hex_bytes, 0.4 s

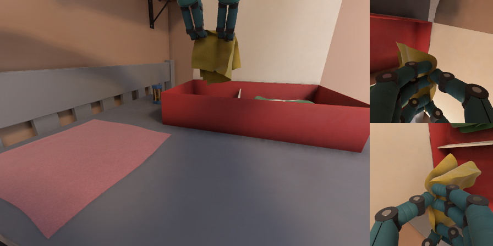R 114 -62 486, 15 71 68, -32 69 -65, 0, tips 0 -4 142, 12 9 145, -12 6 144. L 42 -65 505, 32 71 63, 15 -69 70, 0, tips 0 6 143, 12 -7 145, -12 -6 145. Base. Head 8 22. Camera 964, 0 37 93, 100 0 0

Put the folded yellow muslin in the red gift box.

80C7EC9BB78D7FC7F9FFF8008008008008008008008008008418379D786580F805FFF800800800800800800800800800800800800800800
